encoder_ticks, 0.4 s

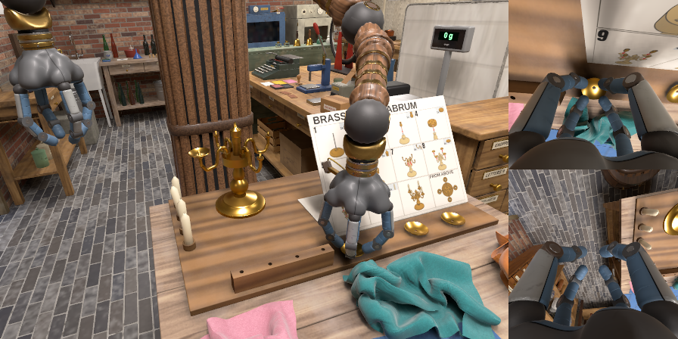R joints 81 99 -113 127 83 -66 10, 487 -435 284, 0 0 -100, 81 58 0, 40, tips 0 -30 179, 30 0 179, 0 30 179, -30 0 179. L joints 20 61 -92 53 67 -72 -2, 796 125 40, 0 0 -100, -77 64 0, 33, tips 0 26 177, 28 0 177, 0 -27 177, -30 0 178. Torso joints 561. Base. Camera 1278 -249 515, -86 27 -44, 32 95 -4
2966,3171,760,3489,2991,1294,2162,40,0,-30,179,30,0,179,0,30,179,-30,0,179,2273,2740,1005,2654,2806,1234,2023,33,0,26,177,28,0,177,0,-27,177,-30,0,178,561,0,0,2048

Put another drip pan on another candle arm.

2966,3171,760,3490,2990,1294,2162,40,0,-30,179,30,0,179,0,30,179,-30,0,179,2281,2744,1006,2671,2804,1225,2031,18,0,21,174,16,0,172,0,-14,172,-17,0,172,561,0,0,2048
